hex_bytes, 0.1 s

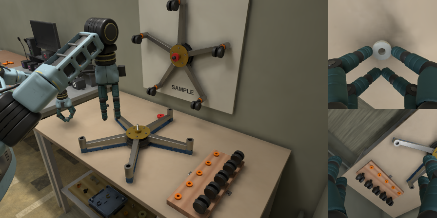R -167 317 635, 0 100 0, -20 0 98, 112, tips 19 -66 131, 19 66 131, -19 66 131, -19 -66 131. L -576 667 1167, -1 100 0, 97 1 25, 25, tips 18 20 131, 19 -21 131, -19 -10 130, -19 6 130. Base. Camera 715, -1 46 89, 100 1 0

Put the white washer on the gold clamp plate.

7FC80280080080080000080080080080080080080080080080080080075C8F67D77F87FC788E7A800800800800800800800800800800800800800800800
